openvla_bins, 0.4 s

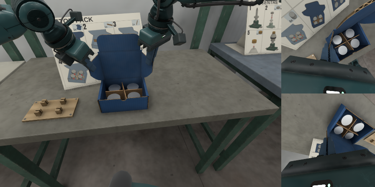R 34 -118 468, -14 59 80, -67 53 -51, 2. L -174 -92 455, 22 37 90, 84 40 -37, 3. Base. Head -7 40. Camera 1193, 0 -76 -65

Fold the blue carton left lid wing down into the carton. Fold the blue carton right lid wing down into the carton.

123 137 122 142 161 171 9 137 136 124 144 91 89 10 128 128 128 128 128
